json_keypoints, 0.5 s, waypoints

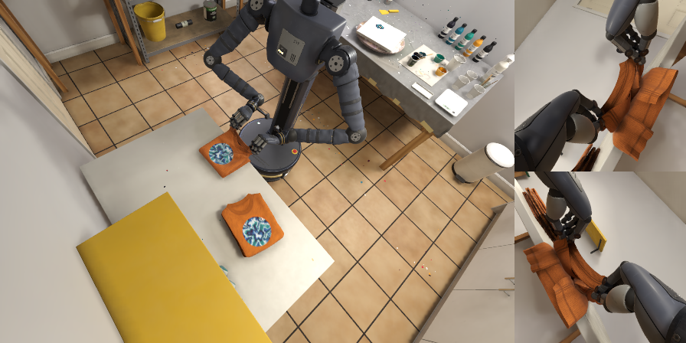R 428 -21 44, 85 -11 -52, 51 41 76, 0, tips 13 49 122, 22 47 124, 0 54 127, -13 47 122, -28 49 109. L 460 134 42, 85 -10 -52, -40 52 -75, 0, tips 15 -52 119, 22 -60 126, 2 -52 124, -12 -49 122, -28 -51 110. Base. Camera 1001 461 1040, -42 -21 -89, -65 74 13
{"right": {"points": [325.7, -8.3, 105.6, 422.7, -25.0, 36.2, 432.9, -16.8, 51.3], "thumb": [12.6, 49.0, 122.5], "index": [21.8, 46.8, 124.5], "middle": [0.5, 53.7, 126.6], "ring": [-12.9, 47.1, 121.8], "little": [-27.9, 48.7, 109.5]}, "left": {"points": [358.3, 146.6, 103.7, 456.2, 139.5, 34.0, 464.2, 129.1, 49.1], "thumb": [14.7, -52.2, 119.3], "index": [22.3, -60.0, 126.4], "middle": [2.0, -52.4, 124.0], "ring": [-12.5, -49.1, 121.9], "little": [-27.9, -51.1, 109.6]}, "base": [0.0, 0.0, 0.000]}

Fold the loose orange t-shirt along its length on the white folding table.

{"right": {"points": [322.7, -8.0, 96.8, 420.9, -24.7, 29.1, 430.8, -16.5, 44.4], "thumb": [20.3, 80.7, 103.1], "index": [18.2, 29.0, 115.1], "middle": [4.8, 39.9, 119.6], "ring": [-12.8, 47.2, 121.7]}, "left": {"points": [355.4, 146.3, 95.4, 454.4, 139.2, 27.2, 462.1, 128.8, 42.4], "thumb": [19.8, -73.7, 106.0], "index": [19.7, -35.1, 115.2], "middle": [4.3, -43.9, 120.0], "ring": [-12.5, -49.7, 121.9], "little": [-27.8, -51.1, 109.6]}, "base": [-0.2, 0.0, 0.000]}
